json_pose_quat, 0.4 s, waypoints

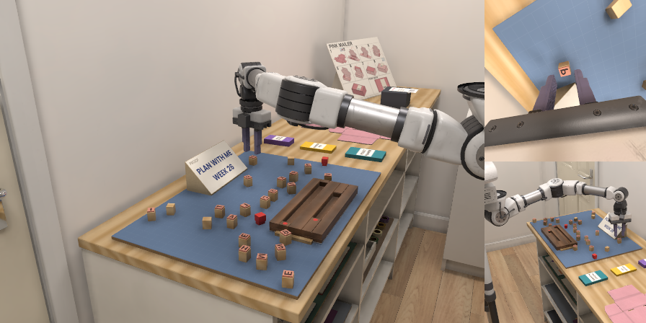R 839 -224 61, 0 0 -100, -97 23 0, 31. Base. Camera 286 883 498, 44 -82 -36, -89 -46 -2
{"arm": {"position": [0.839, -0.224, 0.061], "rotation": [0.000, -0.619, 0.785, 0.001], "gripper": 0.031}, "base": [0.000, 0.000, 0.000]}

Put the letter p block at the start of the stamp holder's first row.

{"arm": {"position": [0.840, -0.224, 0.036], "rotation": [0.002, -0.628, 0.778, 0.000]}}
